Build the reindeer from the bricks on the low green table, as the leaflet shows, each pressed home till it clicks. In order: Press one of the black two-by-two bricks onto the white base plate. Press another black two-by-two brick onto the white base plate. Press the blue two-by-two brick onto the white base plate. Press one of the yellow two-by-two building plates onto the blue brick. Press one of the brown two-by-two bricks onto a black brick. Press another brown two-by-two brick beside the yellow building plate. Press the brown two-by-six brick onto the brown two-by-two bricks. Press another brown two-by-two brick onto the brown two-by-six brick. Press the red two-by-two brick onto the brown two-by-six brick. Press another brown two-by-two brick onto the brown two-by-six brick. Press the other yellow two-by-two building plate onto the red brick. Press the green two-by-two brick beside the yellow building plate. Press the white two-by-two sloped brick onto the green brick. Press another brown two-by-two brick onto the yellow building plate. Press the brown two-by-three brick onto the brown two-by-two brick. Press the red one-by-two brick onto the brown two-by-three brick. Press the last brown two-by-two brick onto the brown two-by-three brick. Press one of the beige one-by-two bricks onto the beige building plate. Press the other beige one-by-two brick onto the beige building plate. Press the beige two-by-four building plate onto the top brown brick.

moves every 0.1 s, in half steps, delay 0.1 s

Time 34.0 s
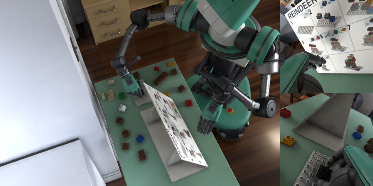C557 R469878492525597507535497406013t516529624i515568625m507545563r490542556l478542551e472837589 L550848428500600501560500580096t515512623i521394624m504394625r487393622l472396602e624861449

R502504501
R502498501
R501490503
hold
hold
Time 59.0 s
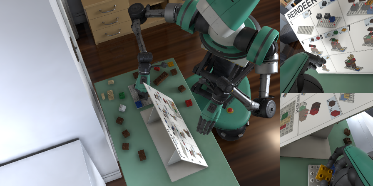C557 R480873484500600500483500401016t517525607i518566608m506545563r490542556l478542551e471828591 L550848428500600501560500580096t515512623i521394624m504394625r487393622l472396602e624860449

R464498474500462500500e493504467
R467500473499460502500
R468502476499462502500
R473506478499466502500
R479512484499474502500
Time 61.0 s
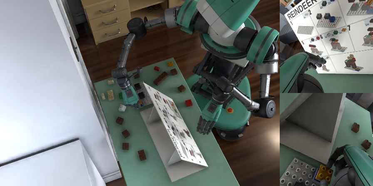C557 R467877473515598514531509405016t517525607i518566608m506545563r490542556l478542551e469834569 L550848428500600501560500580096t515512623i521394624m504394625r487393622l472396602e624860449

R500508500
R500510500
R500508500
R502508501
hold
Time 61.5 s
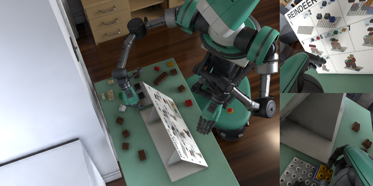C557 R467878473515598514531509405016t517525607i518567608m506545563r490542556l478542551e470834569 L550848428500600501560500580096t515512623i521394624m504394625r487393622l472396602e624860449

hold
R502504501
R502500501502498501500t500509496i501491497r500501499
R502496501
R500494500
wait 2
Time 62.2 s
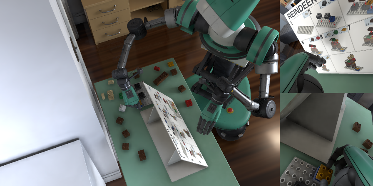C557 R467878473515598515532510406016t517525607i518567608m506545563r490543556l478542551e469834569 L550849428500600501560499580096t515512623i521394624m504394625r487393622l472396602e624861449

hold
R501498503495500497500
R501500503490500497500
R500504504490500497500
R499508502
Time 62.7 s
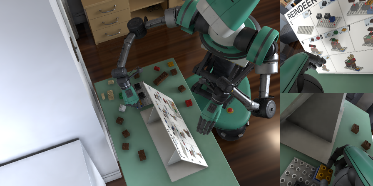C557 R467878473516598511532505405016t517525607i518567609m506545563r490543556l478542551e470834570 L550848428500600501560500580096t515512623i521394624m504394625r487393622l472396602e624860449

R500508500
R501508498
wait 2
R500504500t499506498i501492497
R500502500t499502499i500497499
Rt500499500i500501500
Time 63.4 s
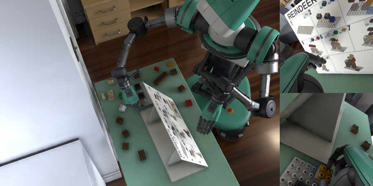C557 R467879473516598509532504405016t517525607i518567608m506545563r490543556l478542551e470835571 L550849428500600501560500580096t515512623i521394624m504394625r487393622l472396602e624861449

R502498501t500498500
R502492501t500497500i500502500
R499484502t500497500i500503500
R500486500i499505500m500499502r500499502l500499501
R500492500i499503500m500499506r500499504l500499503
Rt499500500i499501499m500498507l500499504
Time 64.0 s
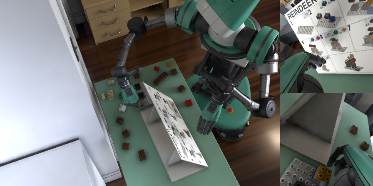C557 R467877474516598510532504405021t517522607i517571609m506544563r490542556l478542551e470835571 L550848428500600501560500580096t515512623i521394624m504394625r487393622l472396602e624860449

Rm500499507r500499506l501498506
Rt500503500i501496500m500501506r500499507l501498506
R502498501495498509500t501509500i501491500m500501504
R503498504490496518500t500504500i500499500
R503498504485496524500t500504498i500497498m500500499r500500499l501500499e498488533
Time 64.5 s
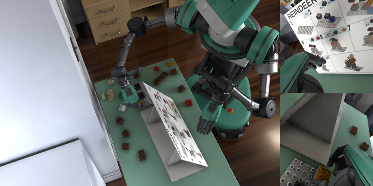C557 R467876473515599509533504406016t517525607i517568608m506543573r490541565l478539559e469834572 L550848428500600501560499580096t515512623i521394624m504394625r487393622l472396602e624860449

R503498504486498522500t500499500i501495500m500500501r500499500l501500500
R501500503491500513500t500501500i500495500m500500501
R502502501497500505500t500502501i500496501r500500501l500500501
R500504500t500504500
R502508501i500499500
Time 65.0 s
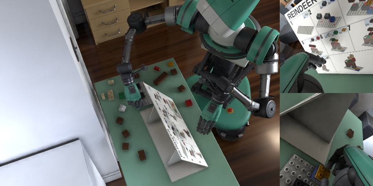C557 R467877474500600500534500406010t517528606i518563608m506543574r490540566l479539559e469833578 L550848428500600501560500580096t515512623i521394624m504394625r487393622l472396602e624860449

R500512500t501503498i501496498m500500499r500500499l500500499
R499518502t501503498i501495498m500500497r500500497l500500497
R499522502t500502499
R501524503t499502500m500500497r500500497l501500497
R500520504t500502501m500500497r500500497
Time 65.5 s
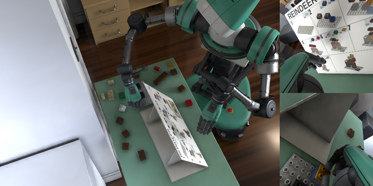C557 R467878473500600499534500406003t518534604i519559606m506543572r490540564l478539557e469833578 L550848428500600501560500580096t515512623i521394624m504394625r487393622l472396602e624860449

Rt500502501i500497500m500500497l501501498
Rt500500501i500498500m500500497r500500497l501501498
Rt500499502i500499501m500500497l500501498
R500516504t500498502i500500501
R501508503t500496503i500502502m500500501r500500501l500500501
R502498501t500492504i499507502m500500505r500500502l500500503
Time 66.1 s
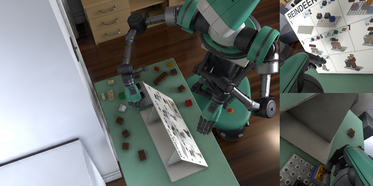C557 R467878473500600499534499406000t518536603i519559605m506543567r490540559l479540554e469833578 L550848428500600501560500580096t515512623i521394624m504394625r487393622l472396602e624861449

R500486500t499490504i498510502m500500506r500501505l500499503
R500472500t499491502i498509501m500500506
R500456500t499494501r500500504l500500502
R502446501l500500502
R500452500t500499500
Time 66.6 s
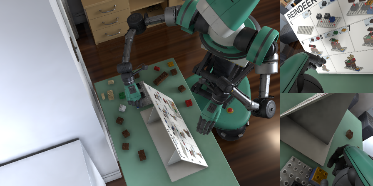C557 R467874473500600500534500406016t517525606i517569607m506543574r490541565l478539557e469832577 L550848428500600501560500580096t515512623i521394624m504394625r487393622l472396602e624860449

R500464500l500500501
R500480500l501500501
hold
hold
hold
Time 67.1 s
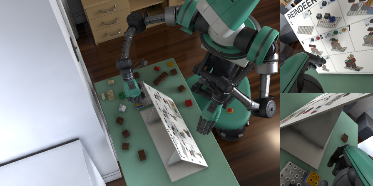C557 R467866473500600500534500406018t517524606i517570607m506543574r490540566l479539559e469830577 L550848428500600501560500580096t515512623i521394624m504394625r487393622l472396602e624860449

Rt500500501i500501502
Rt501495509i499508511
Rt501482517i498521517
Rt501471515i499528513
R500500500t498471506i500521504
Rt498483500i501513499
Rt497492499i500506499
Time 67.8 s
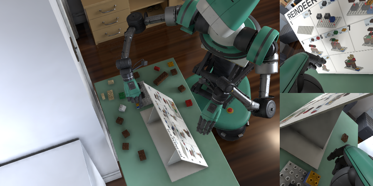C557 R467866473500600500534500406055t518500625i515597625m506543574r490540566l479539559e469830576 L550848428500600501560500580096t515512623i521394624m504394625r487393622l472396602e624860449

hold
hold
hold
R500488500499506497500t500505501i500490501
R498476499501514494500t500511501i500484501
R496462498502522492500t500515501i500485501
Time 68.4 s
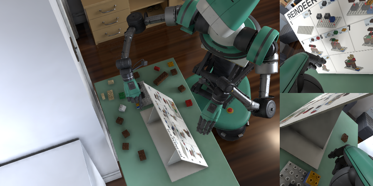C557 R467865473501600500533500406068t515489623i515602625m506543574r490540566l479539559e469830577 L550848428500600501560499580096t515512623i521394624m504394625r487393622l472396602e624860449

R496454495503528490500t500513500i500487500
R493448487502532488500t500512500i500487500e496478491
R492448477503534486500t500513500i500495500
R485460465500536487500t500505500i500495500
R481474455500536487500t500504500
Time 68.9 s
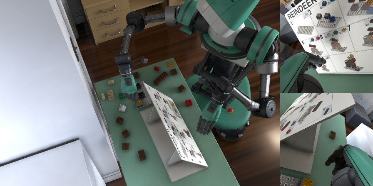C557 R466854471511599501509500400036t515511624i515580625m506543574r490540566l479539559e468826575 L550848428500600501560500580096t515512623i521394624m504394625r487393622l472396602e624860449

R478492449499538486500t500503500
R477504446499536486500
R476516448496536486500i500496500
R478520449495536488500t501507499i501491499m500500498r500500498l500500499
R479522450495538488500t500501500i500501500m500501500r499500500l500500501
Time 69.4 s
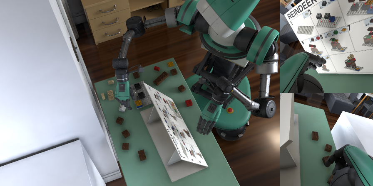C557 R461852458523597495477500403029t515516624i515576625m506543574r490540566l479539559e468827565 L550849428500600501560500580096t515512623i521394624m504394625r487393622l472396602e624860449

R479522450495536488500r500500501
R478522452493536487500m500500501r500500501
R478524452492536489500
R480526453491538488500
R482528454490538490500e510508473
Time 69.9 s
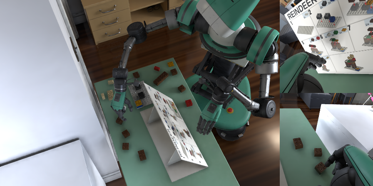C557 R455858445530594482447501415028t515517624i515577625m506544574r490540566l479539560e470830556 L550848428500600501560500580096t515512623i521394624m504394625r487393622l472396602e624860449

R482534458490536490500e508508477
R484536462490536493500
R488544471490534493500
R493540480490528493500
R498536492494520494500
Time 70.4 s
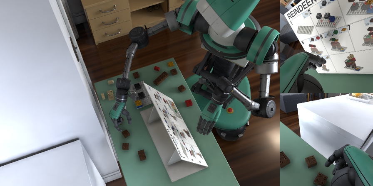C557 R451866434530589465423500436029t515517624i515577625m506543574r490540566l479539560e473833550 L550849428500600501560499580096t515512623i521394624m504394625r487393622l472396602e624860449

R501530498496514498500
R500518500
hold
hold
R502498501
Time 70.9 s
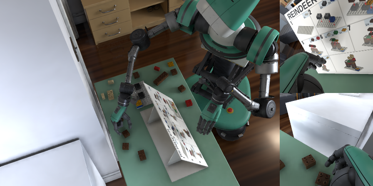C557 R450873432528587459417500445029t515517624i515577625m506543574r490540566l479539560e474836550 L550848428500600501560500580096t515512623i521394624m504394625r487393622l472396602e624860449

R502502501t500504500i500498500
R500522500t500506500i500496500
R497542501t500506500i500495500
R500542500t500505500i500496500
R500528500t500504500i500496500
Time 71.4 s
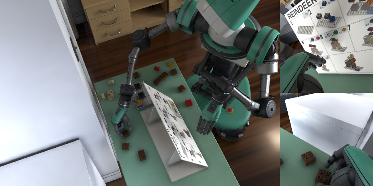C557 R450878432528587459417500445021t515523624i515573625m506543574r490540566l479539560e474838550 L550849428500600501560499580096t515512623i521394624m504394625r487393622l472396602e624860449

R500512500t500504500i500496500
Rt500504500i500496500
Rt500501500i500499500
Rt501515496i502485496m500500499r500500498l500500498
Rt503530489i504471489m500500497r500500497
Rt504540481i506462482r500500497l501500497
Rm500500497r500500497
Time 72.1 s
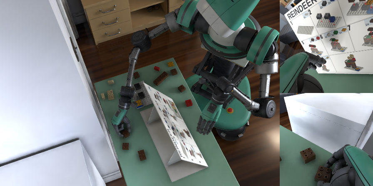C557 R450881432528587459417500445014t515527624i516569625m507543573r490540565l479539559e475839550 L550848428500600501560500580096t515512623i521394624m504394625r487393622l472396602e624860449

Ri507461482m500500497r500500497l501500498
Rt505538482i507461481m500500497r500500497l500500498
Rm500500497r500500497l500500498
R500496500
R502482501498498499500m500500497r500501497l500501498
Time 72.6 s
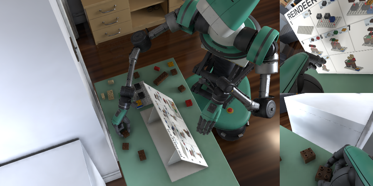C557 R450881432528587459417500445012t515529624i515569625m507543568r490540560l479540555e475839550 L550848428500600501560499580096t515512623i521394624m504394625r487393622l472396602e624860449

R501464503498494499500
R501452514500484500500m500500497l500501498
R503450529500474500500
R507458549500468500500m500501498r499501499l500501498
R509468562500464500500e483484557
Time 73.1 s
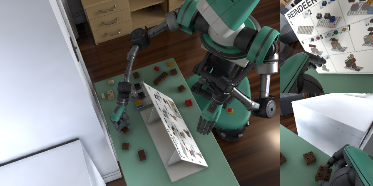C557 R451873435532587461423500436012t515529624i515569625m507544564r490541557l478541552e473837553 L550848428500600501560499580096t515512623i521394624m504394625r487393622l472396602e624860449

R512482570500462500500e485488560
R514488571500462500500m500501500r500502499
R514494574501462498500
R513494573501462498500
R513496573500460500500
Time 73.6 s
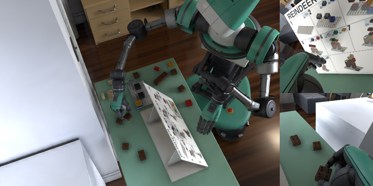C557 R454868452542587473447500415013t515529624i515569625m507545563r490543556l478542551e470834567 L550849428500600501560499580096t515512623i521394624m504394625r487393622l472396602e625860449

R514496574500460500500
R514496574501462498500
R514496574501462498500
R515498572501462498500
R515496572501462498500
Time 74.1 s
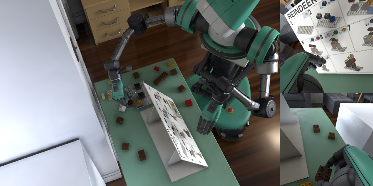C557 R458867471548587488477500403013t515529624i515569625m507545563r490543556l478542551e470834578 L550848428500600501560499580096t515512623i521394624m504394625r487393622l472396602e625860449

R515496572501460498500
R514496574501460498500e502486526
R514498574500462500500
R515500572502462501500
R515508565503466499500
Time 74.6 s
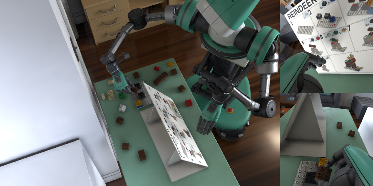C557 R462866490550587504511499401013t515529624i515569625m507545563r490543556l478542551e470831586 L550848428500600501560500580096t515512623i521394624m504394625r487393622l472396602e625860449

R512512554503470499500
R509518539501478498500
R505522521501486498500
R502518508
hold
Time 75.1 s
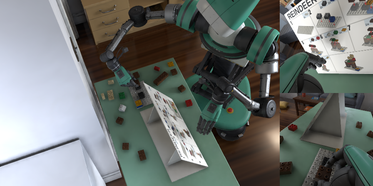C557 R464869502547587516533499406013t515529624i515569625m507545563r490543556l478542551e471831590 L550848428500600501560499580096t515512623i521394624m504394625r487393622l472396602e625860449

R500500500500498500500
hold
hold
R501508503499500497500
R500514504499498493500t504538482i508460481
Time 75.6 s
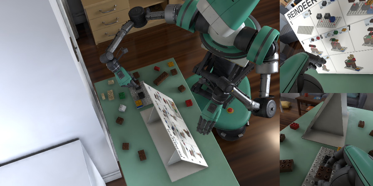C557 R464870503547586517534500406013t515529624i515569625m507545563r490543556l478542551e471832589 L550848428500600501560500580096t515512623i521394624m504394625r487393622l472396602e625860449

R500516504
R499512502
R499510502
R500510500
R500512500
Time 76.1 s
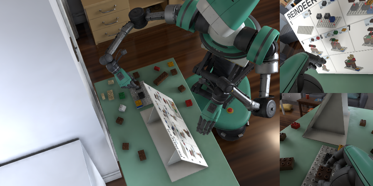C557 R464873503550585517535498406013t515529624i515569625m507545563r490543556l478542551e471833588 L550849428500600501560499580096t515512623i521394624m504394625r487393622l472396602e625860449

R500516500
R500522500
R502524501
R502522501
Rt504538482i507461482
